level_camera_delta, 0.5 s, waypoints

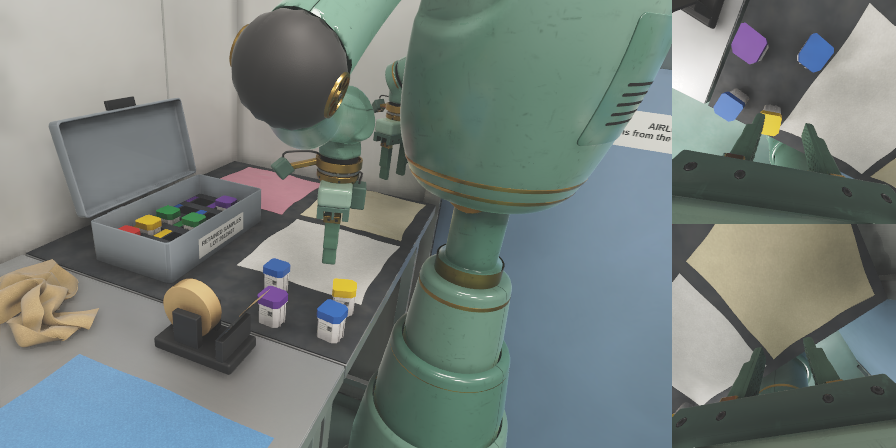R 158 324 1006, 0 100 0, 72 0 69, 49. L 21 348 658, 0 100 0, 6 0 100, 48. Base. Camera 455, 4 42 91, 100 -9 0

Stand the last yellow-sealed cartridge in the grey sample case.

R500500500500500500500 L527530482499497499500 B500500500
